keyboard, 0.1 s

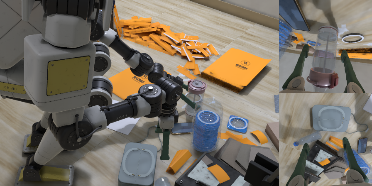R 118 972 954, -1 100 0, -9 0 100, 124. L 303 1086 1371, 79 61 4, -6 0 100, 121. Camera 1177, 2 61 79, 100 -3 0

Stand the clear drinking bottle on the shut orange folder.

L> d1
